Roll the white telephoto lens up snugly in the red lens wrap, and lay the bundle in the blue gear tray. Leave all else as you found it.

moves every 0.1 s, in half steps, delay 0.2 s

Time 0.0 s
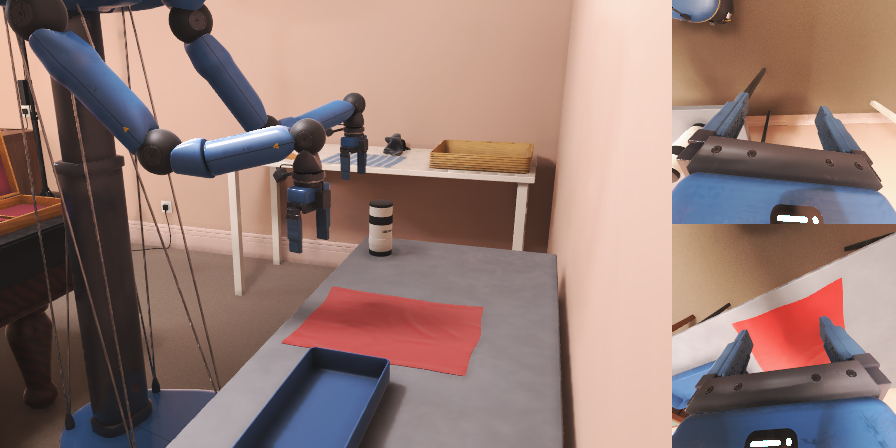C517 R485604550500600500553500585094e406554560 L515604725500600500553500585094e448560684

hold
R487502499 L501502489497502497500
R468504496500500498500 L504506474491504490500
R440510492497500497500 L506514451481508482500
R413514491497500495500 L511518429472512472500
R398516488496500493500 L512520417469512466500
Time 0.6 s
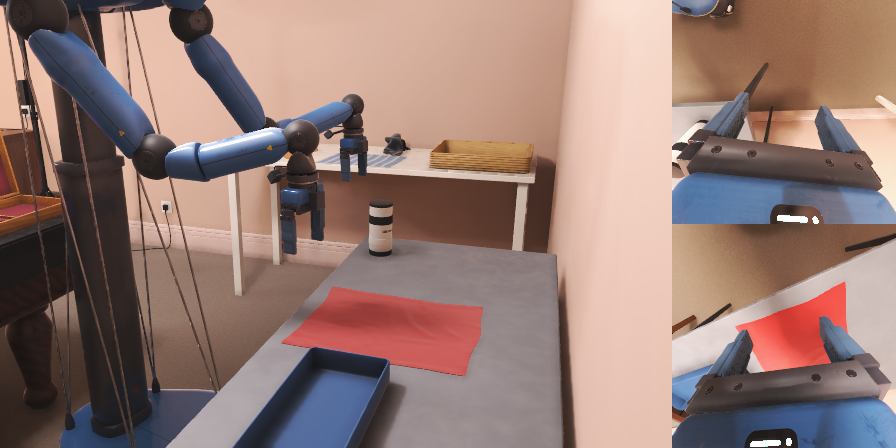C517 R480604550501600499553500585094e403556560 L516605721505600495555501584094e446561683

R393516485496500493500 L513520410467514465500
R396518487494500493500 L513520410466514463500
R396520489495500495500 L515520410466514463500
R396518487497500495500 L515520410467514465500
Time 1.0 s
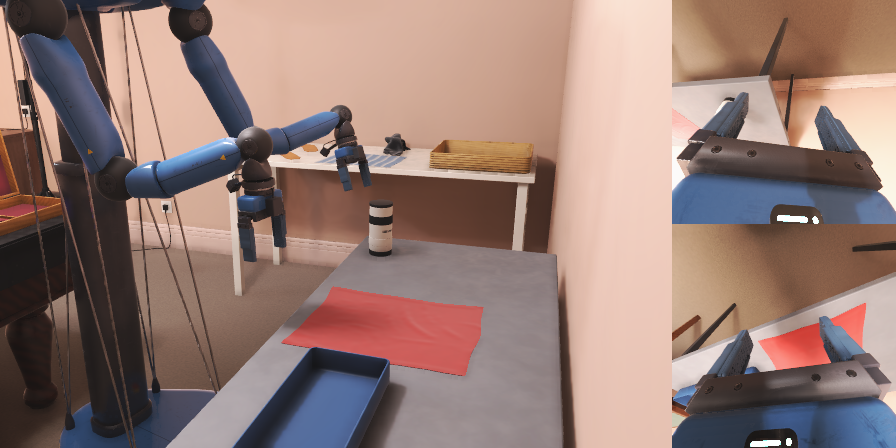C517 R458608547507600496553499585094e381569561 L519610702527592470564506577094e437567678

R396518487497500495500 L513518410465514465500
R396518487494500493500 L513518410464516464500
R396518487494502493500 L511516411466516463500
R396518489497502495500 L509516413467514465500
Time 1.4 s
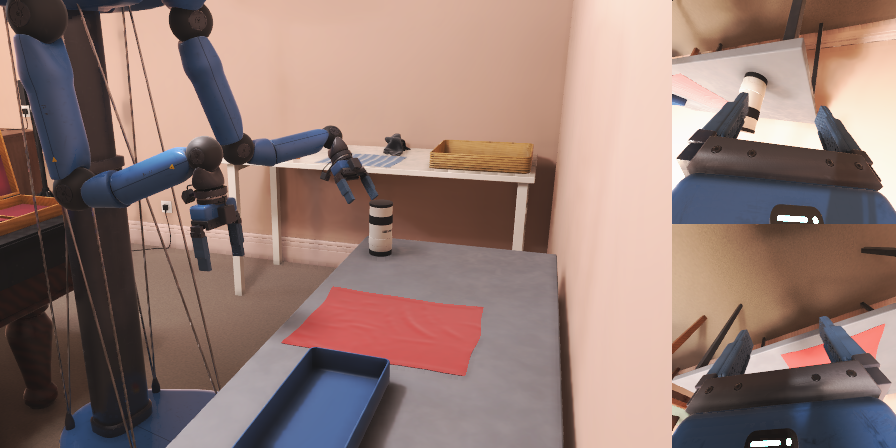C517 R435612545512599493553500585094e357575565 L522614682544571445574507567094e428571673

R401516490497500495500 L508514418469512466500
R419514489497500495500 L506512435474510471500
R445510493497500497500 L503510456483508482500
R470504497 L502506477489504490500
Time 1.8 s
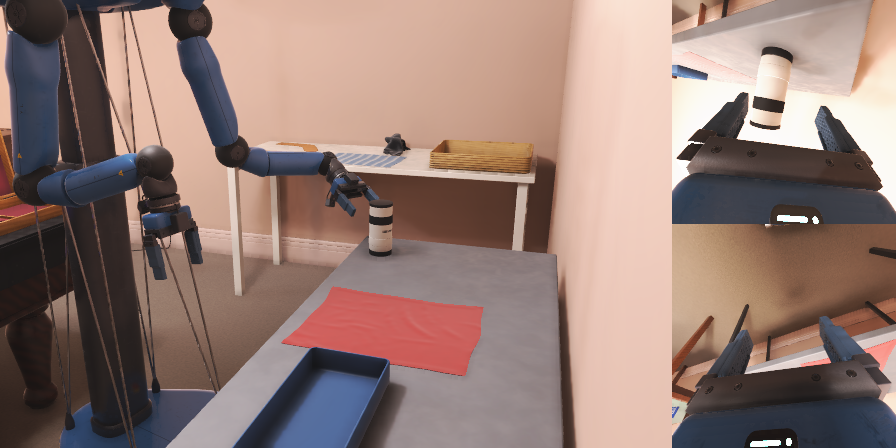C517 R411616542517598490553499585094e327573574 L523617663552540425582501558094e425572670

R489502499 L501502489
hold
R500500500
hold
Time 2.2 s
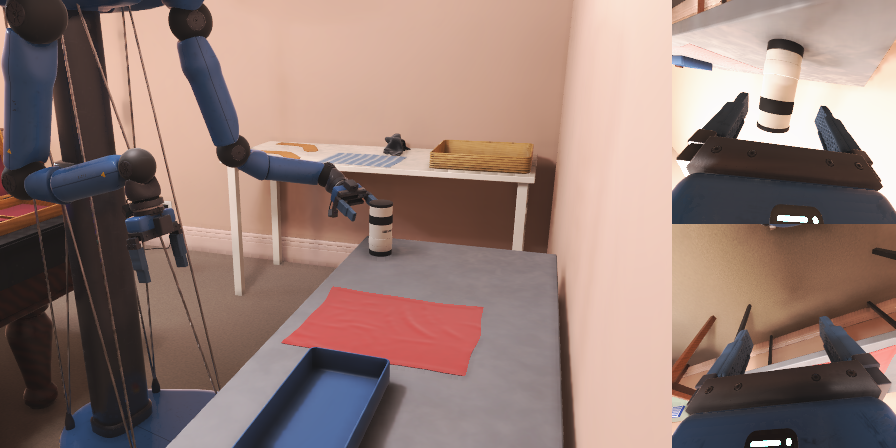C517 R408617541518598489553500585094e323571576 L524618660553534422583500556094e426572670

hold
L501500496
L507506478500500498500
L514510457
L522516447
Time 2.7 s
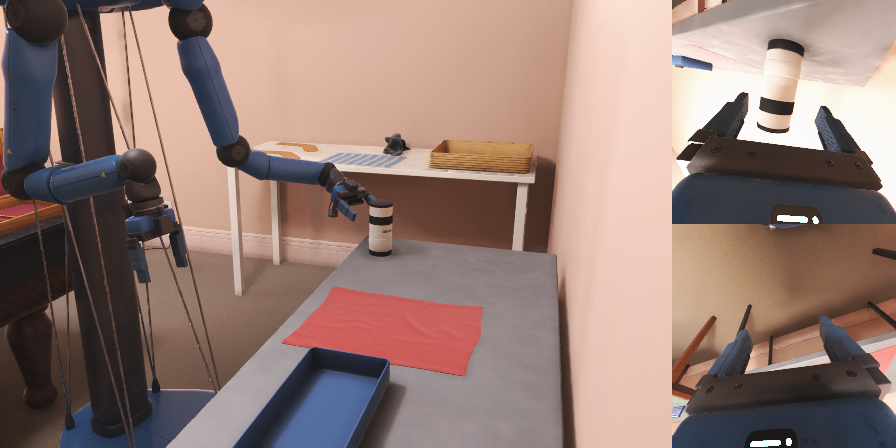C517 R407617542518598489553500585094e323571576 L524618659553534422583500556094e426572669

L530518445
L533520449
L534520453
L529518458
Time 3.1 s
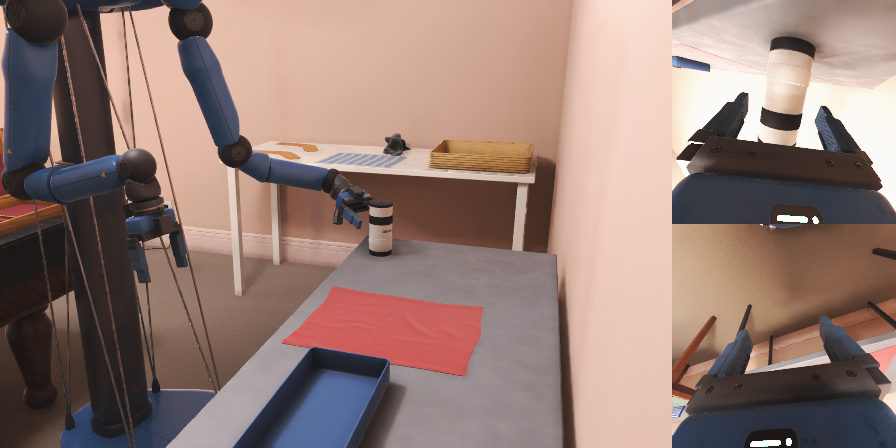C517 R407617541518598489553500585094e323571576 L529622647553534422583500556094e430571667

L524514465
L513508478
hold
hold
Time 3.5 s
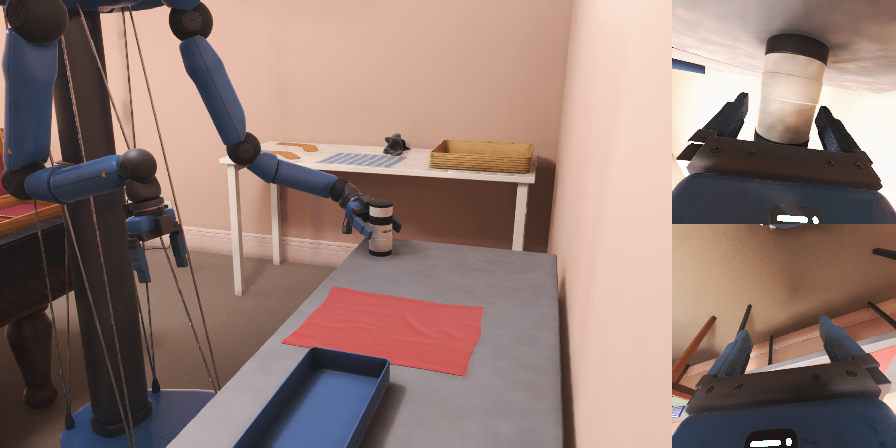C517 R408617542518598489553500585094e323571576 L535626639553534422583500556094e435570666

hold
hold
L500500500500502500460
L500500500500502500460
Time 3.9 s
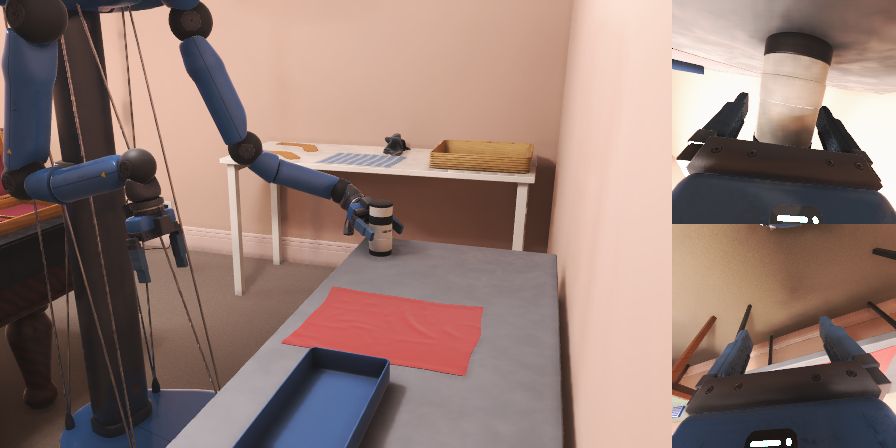C517 R407617542518598489553500585094e323571576 L535626638553534422583500556094e435570666

L500498500500500500460
hold
L498500500500500500460
L498500500500500500460
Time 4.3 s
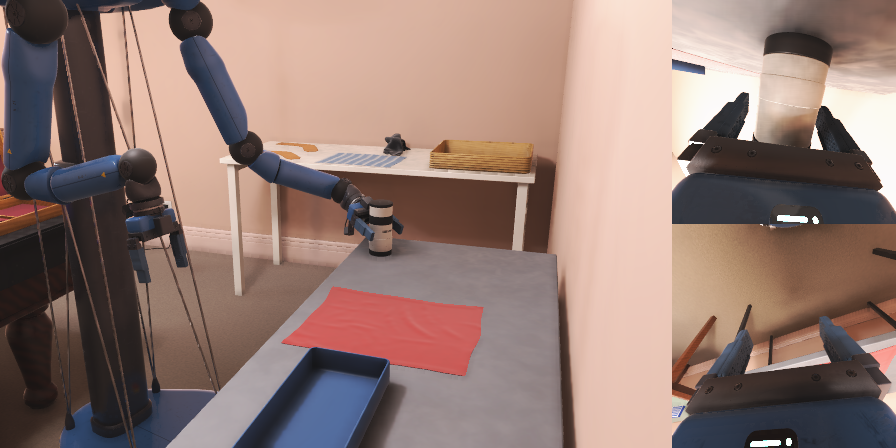C517 R408617542517598489553500585094e323571576 L535626638552534422583500556079e435570666

L498500500500500500490
L498500500500500500490
L498500500500500500490
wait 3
L500500500
hold
hold
L500474500
L497450497500498502500
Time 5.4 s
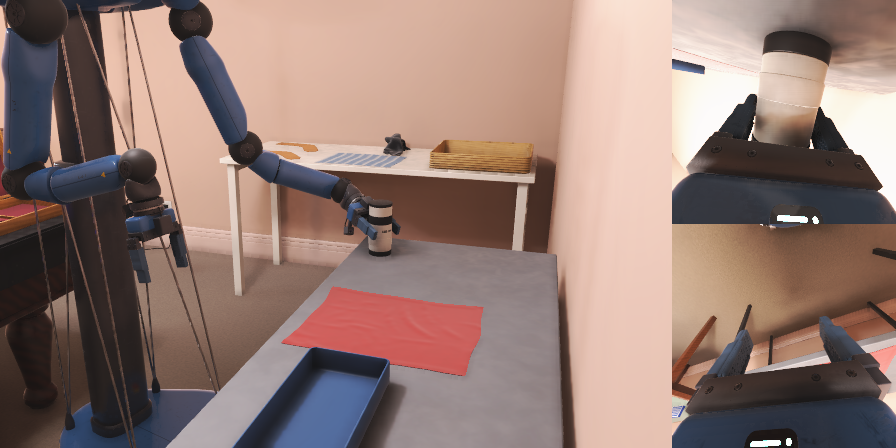C517 R407617542518598489553500585094e323571576 L535626638553534422583500556072e436570666

L490440484500492508500
L473448465498486517500
L461464450498478525500
L455480441500472533500
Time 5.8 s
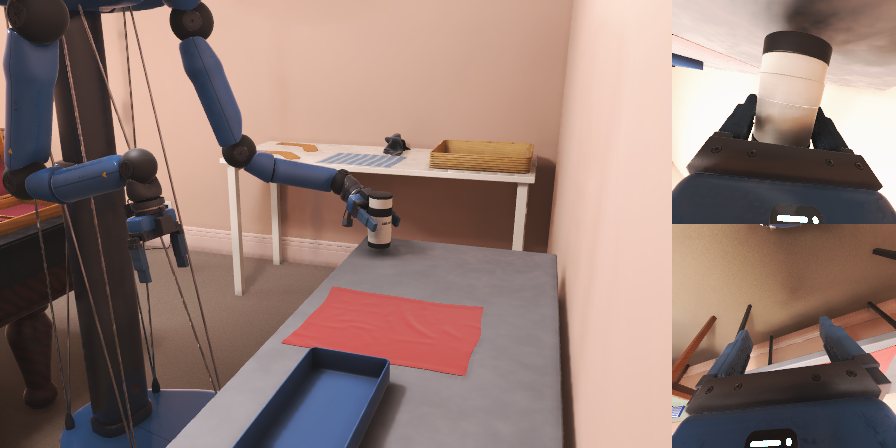C517 R408617542517598489553500585094e324571576 L534617636554537424580504559072e425573662

L452486438498468535500
L452488438497468536500
L450490438497468536500
L448488439499468537500
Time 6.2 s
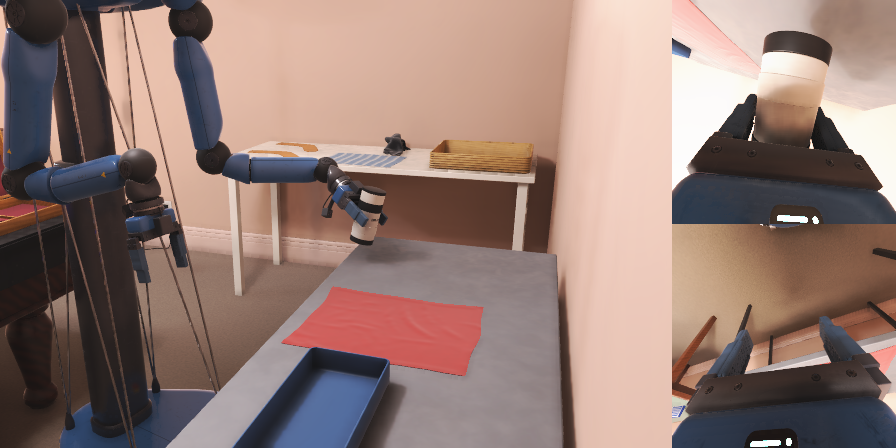C517 R408617541517598489553500585094e323571576 L523613623558551437562522575072e408575658

L447488437497468538500
L447490435497468538500
L445492435497470538500
L445490435499470537500
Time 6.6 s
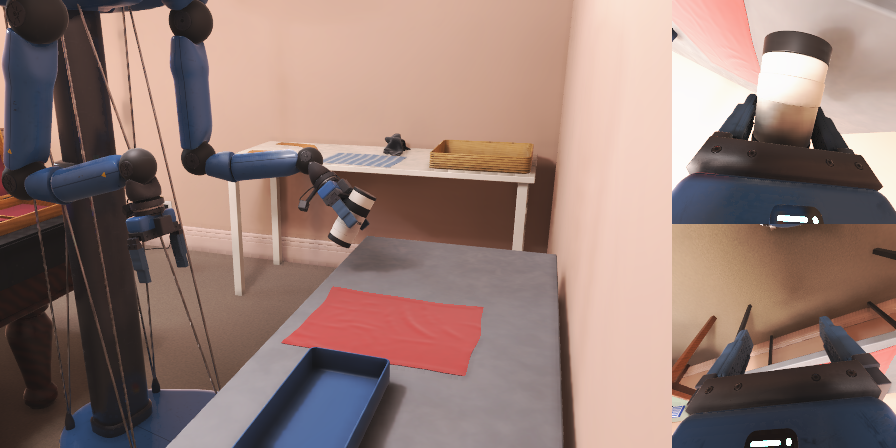C517 R408617542517598489553500585094e324571576 L512612609555567450534537586072e402575659

L445490435499468537500
L445492435497468538500
L445490435497468540500
L442490434497468540500
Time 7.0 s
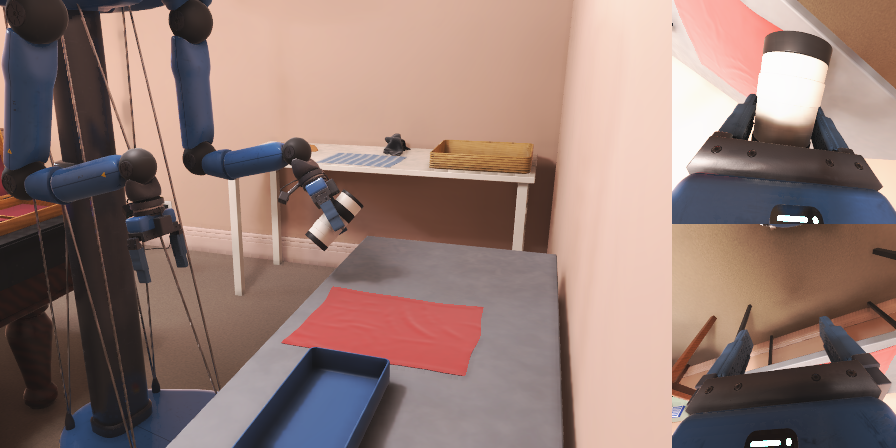C517 R408617542517598489553500585094e323571576 L500611594545581461501542591072e406575657

L442488434499470537500
L442488434499470539500
L442488432497468540500
L442488432497468540500
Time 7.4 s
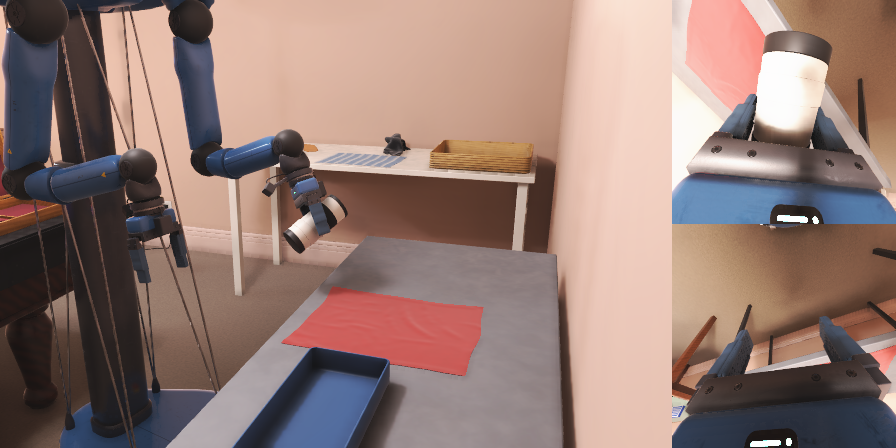C517 R408617541517598489553500585094e323571576 L487609580529591470468539587072e414574649

L440488432497470540500
L440486432497470540500
L442486432499468537500
L444484431499470537500
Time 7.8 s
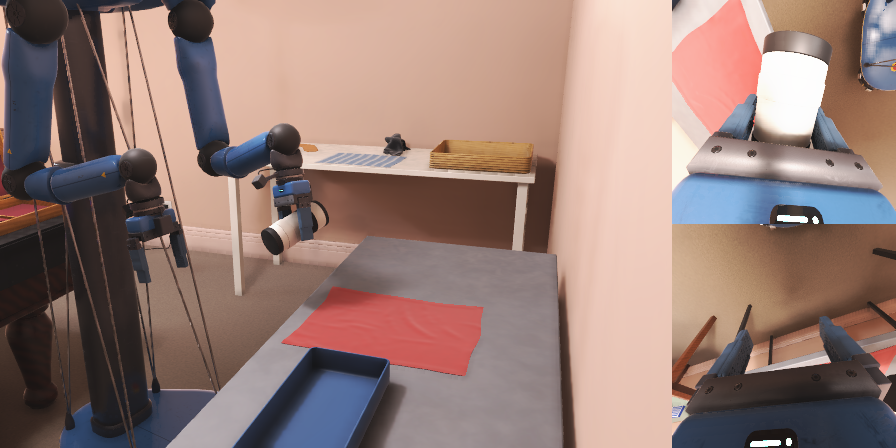C517 R408617541517598489553500585094e323571576 L474607565508596473439526575072e421572639

L447484437498472535500
L453486444498474532500
L468490463498482523500
L483492480497492513500
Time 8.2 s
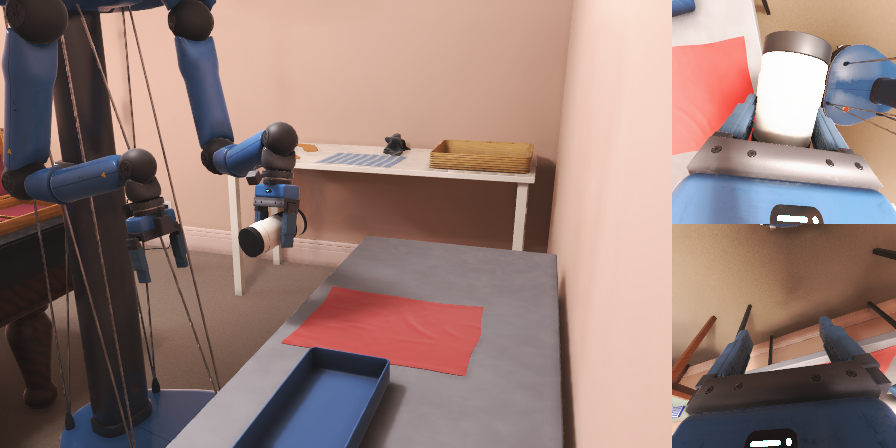C517 R408617541517598489553500585094e323571576 L462605551489596473419507559072e425568630

L494494493500496506500
hold
hold
hold
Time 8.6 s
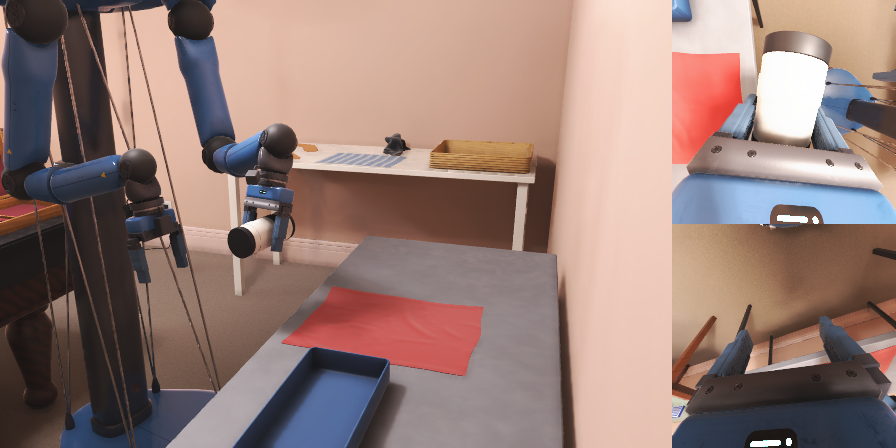C517 R408617541517598489553500585094e323571576 L459604547482594472415500553072e426567628

hold
B501500500
B505499502
L500496500 B510498504
B515497507
B520497508
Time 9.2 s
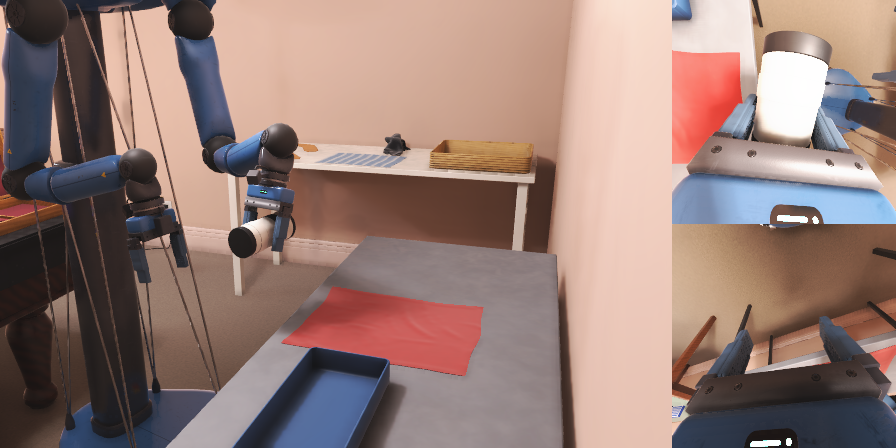C517 R409616541518598489553500585094e325571575 L460604547482594471415500553072e427567627

B525496510
B529495512
B532495513
B535495514
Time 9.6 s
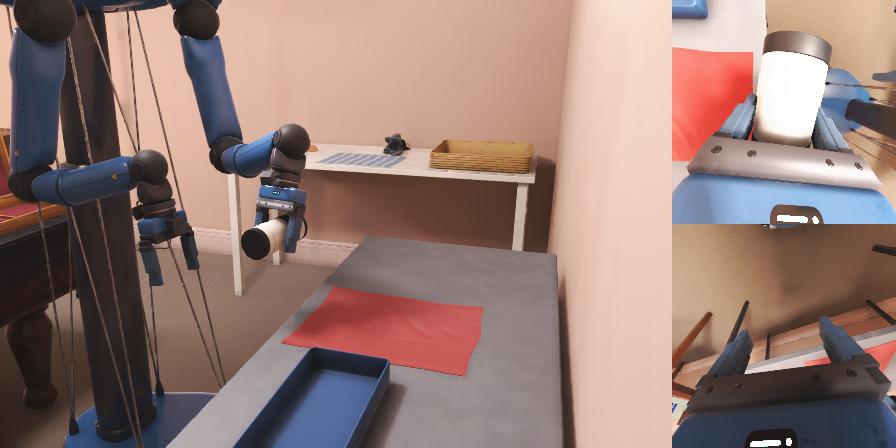C517 R418617536518598490551500586094e335571567 L469604543483594471414500550072e435567622

B537495515
B538494516
B539494516
B539494516
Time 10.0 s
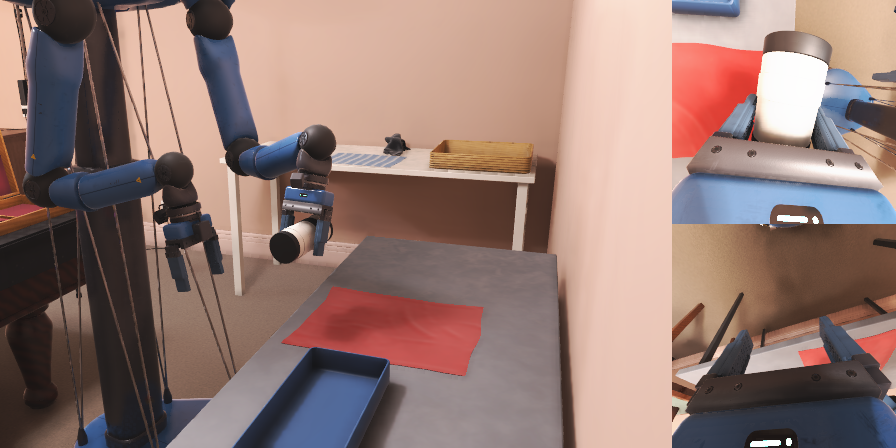C517 R434617528518598491547500588094e350571555 L485604537484594470411500546072e447567615

B539494516
B537494515
B535494515
B532495514
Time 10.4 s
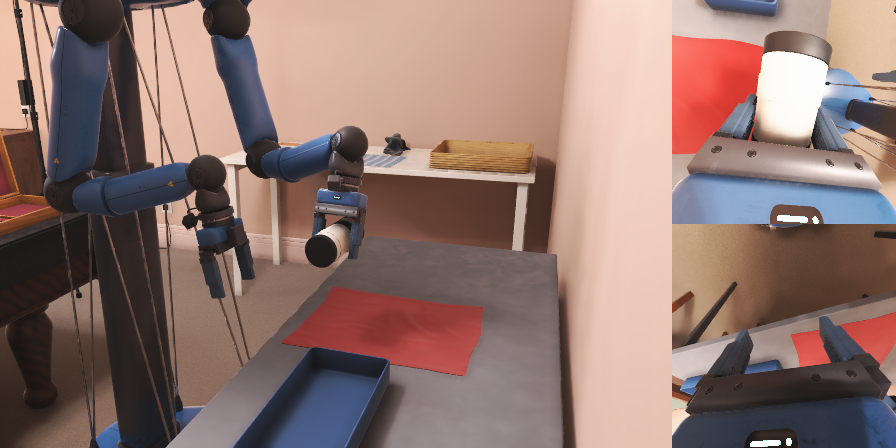C517 R452617521519598492542500591094e366571544 L502604532486594469409500542072e461567608

B529496512
L497494503 B525496510
B520496508
B515497506
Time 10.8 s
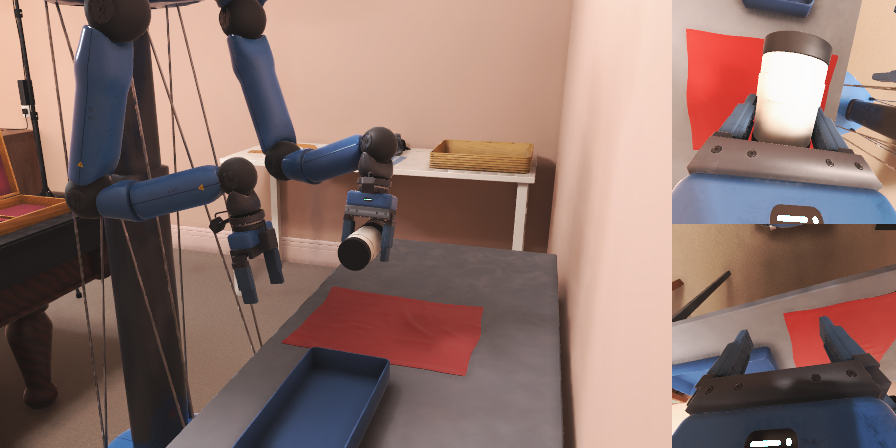C517 R467617515519598492539500592094e379571535 L517604529487594469408500538072e471567603

B511498505
B506499503
hold
hold
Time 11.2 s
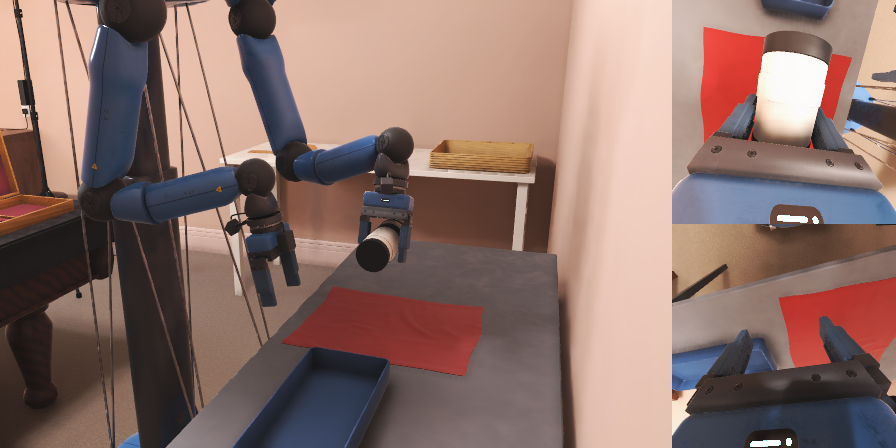C517 R473617513519598493537500593094e384571532 L523604528487594469407500537072e475567602

hold
R498508500e500510500 L498506500e500510500
R500526500e500526500 L500522500e500526500
R500542500e500538500 L500538500e500538500
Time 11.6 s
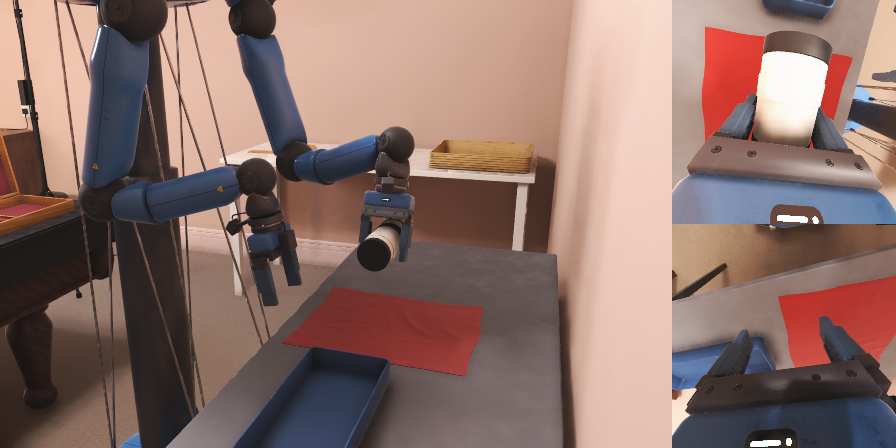C517 R473617513519598493537500593094e384571532 L523604528487594469407500537072e475567602

R500550500e500542500 L502546500e500542500
R500550500e500542500 L500546502e500542500
R498542500e500540500 L499538502e500540500
R498536500e500540500 L498534500e500540500
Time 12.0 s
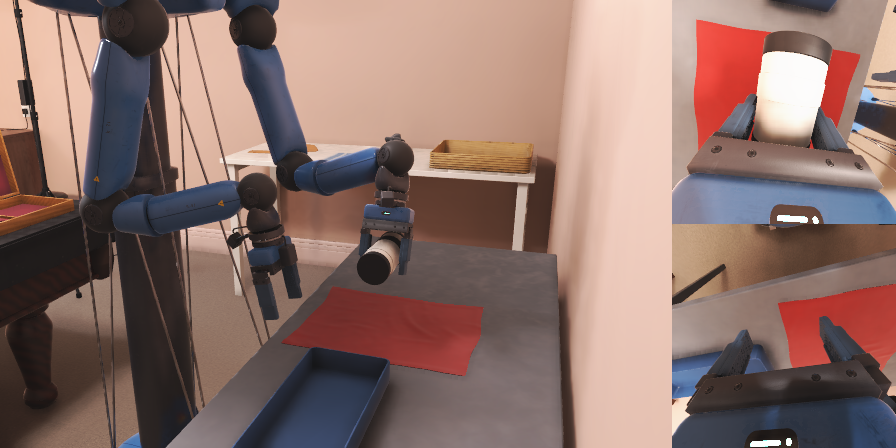C517 R473625513519598493537500593094e384578532 L523612528487594469407500537072e475575602

R498526500e502542500 L498524500e503540497
R500512500e502526500 L500508500e501524498
hold
hold
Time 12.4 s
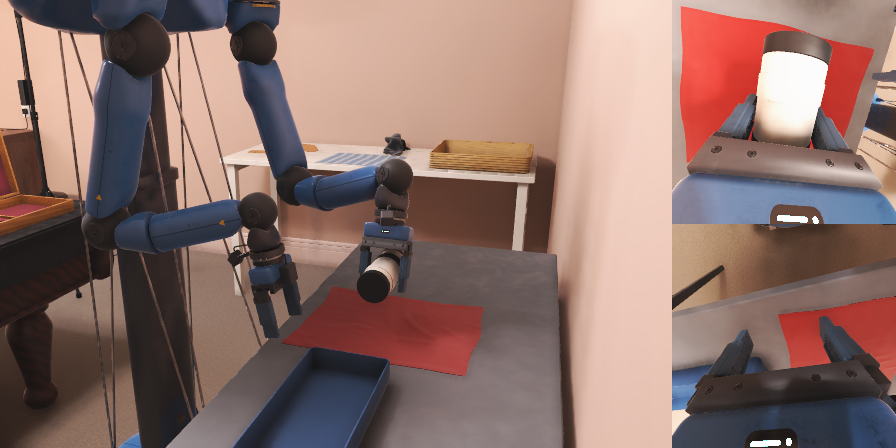C517 R473634513519598493537500593094e384589532 L523621528487594469407500537072e475585602

hold
hold
L501516504
L503536505
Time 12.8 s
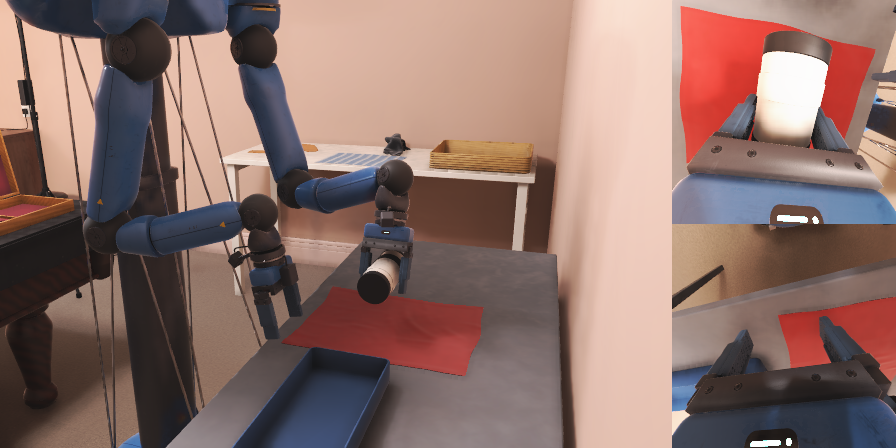C517 R473634513519598493537500593094e384588532 L523621528487594469407500537072e475584601

L504548507500498500500
L506548507
L504544507
L503534505
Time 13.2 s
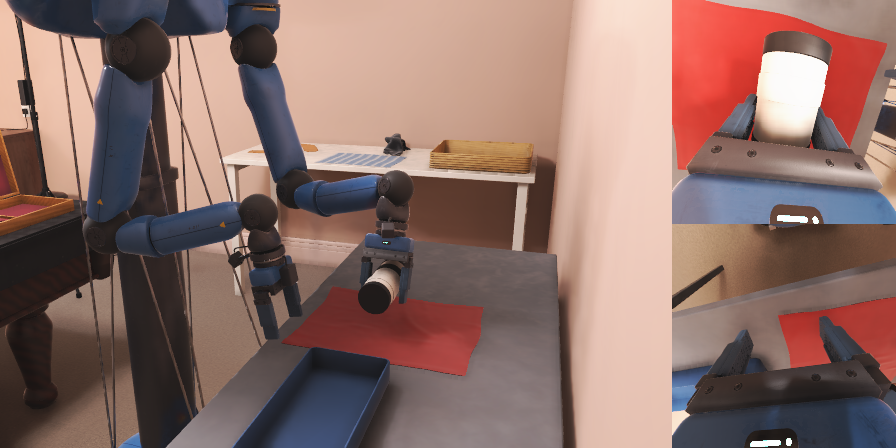C517 R473634513519598493537500593094e384588532 L524630529487594469407499536072e474585603

L501526504
L500518502
L500516502
L499514502
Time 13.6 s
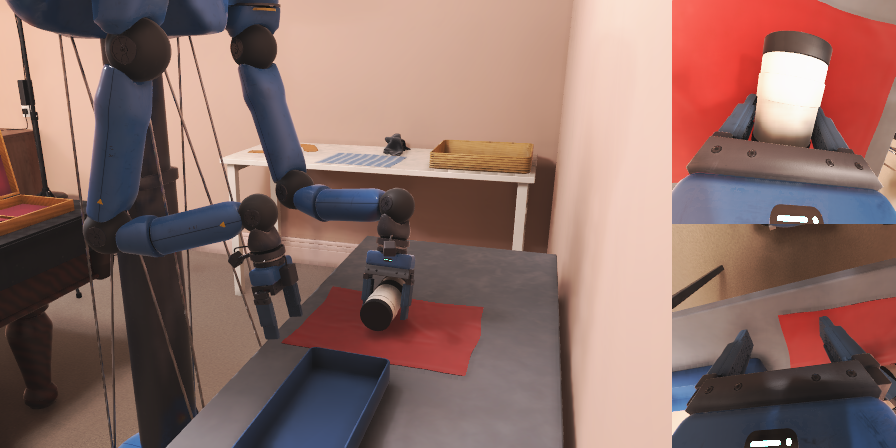C517 R473634513519598493537500593094e384588532 L524637530488594469407500536072e474585604

L499506502
hold
L500496500
hold
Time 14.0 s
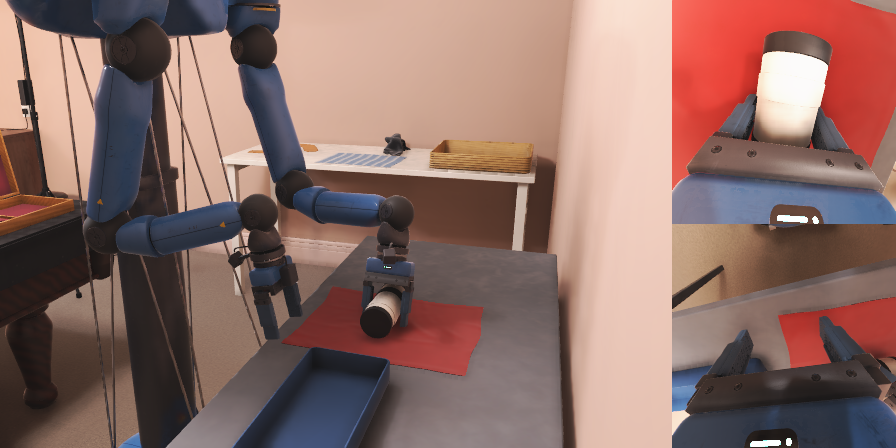C517 R473634513519598493537500593094e384588532 L524641530488594469407500536072e474586604

L500500500500500500522
hold
hold
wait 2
L498500500
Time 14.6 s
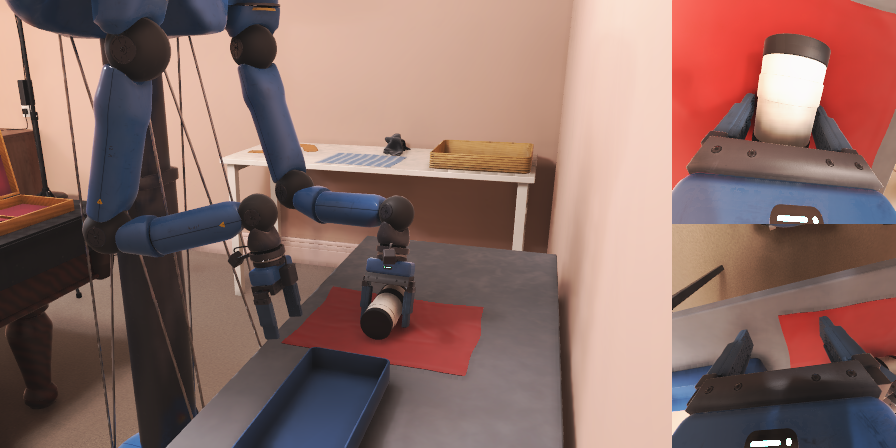C517 R473634513519598493537500593094e384588532 L524641530488594468407500536086e474585604

L499498504
L508490523
L518480547
L526468570
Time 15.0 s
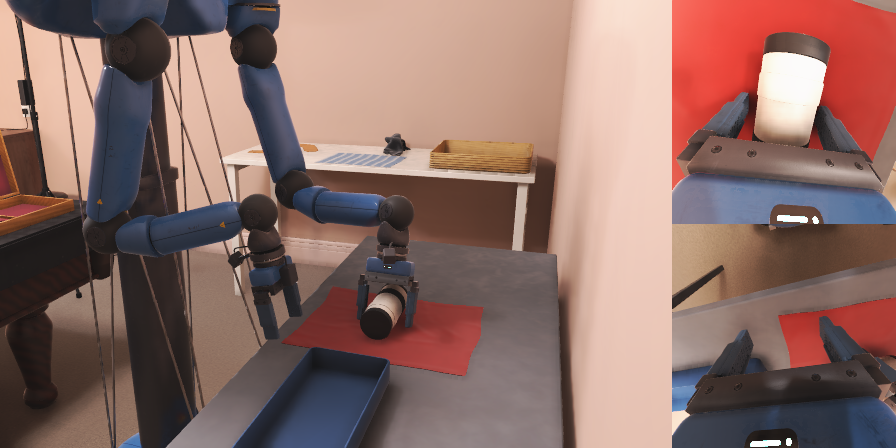C517 R473634513519598493537500593094e384588532 L525640532488594469407500536094e474586605

L527462586
L516468589502510493500
L501476580504522484500
L488486567506536476500
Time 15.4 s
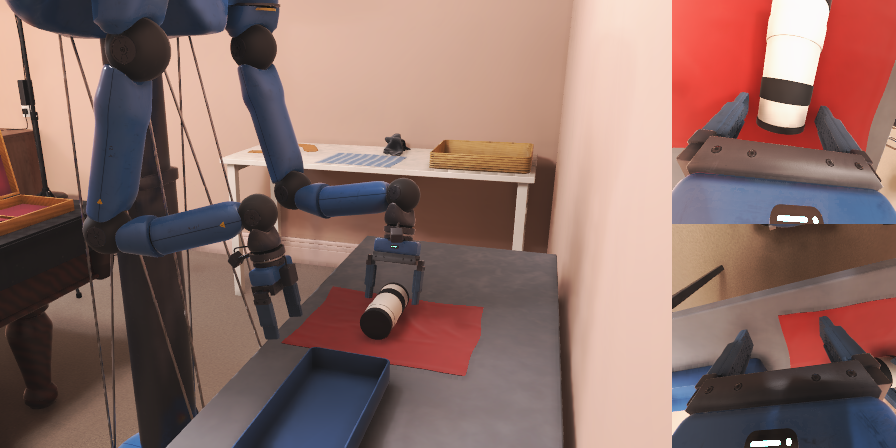C517 R473634513519598493537500593094e384588532 L530633546488594468407501537094e473587610

L479492557511548470500
L474496552512554466500
L469498549510554467500
L466498547510552467500
